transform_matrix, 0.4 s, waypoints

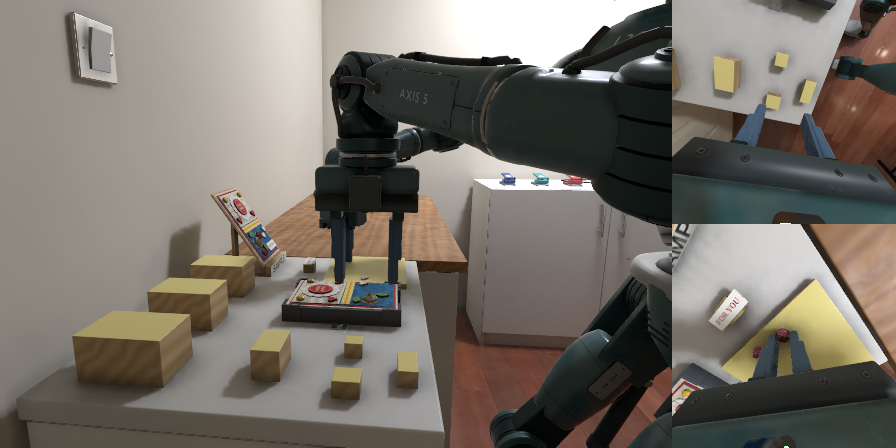R 520 -232 29, 0 -1 -100, -51 -86 1, 17. L 449 213 137, 0 0 -100, -100 1 0, 50. Base. Camera 426 710 291, 11 -97 -19, -99 -12 0
right matrix: 0.859 -0.513 -0.003 0.520 -0.513 -0.859 -0.006 -0.232 0.000 0.006 -1.000 0.029; gripper: 0.017
left matrix: -0.012 -1.000 0.003 0.449 -1.000 0.012 0.000 0.213 0.000 -0.003 -1.000 0.137; gripper: 0.050
base: 0.000 0.000 0.000

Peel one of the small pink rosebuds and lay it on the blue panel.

right matrix: 0.859 -0.513 -0.005 0.491 -0.513 -0.859 -0.006 -0.154 -0.001 0.007 -1.000 0.052; gripper: 0.011
left matrix: -0.012 -1.000 0.003 0.449 -1.000 0.012 -0.001 0.213 0.001 -0.003 -1.000 0.138
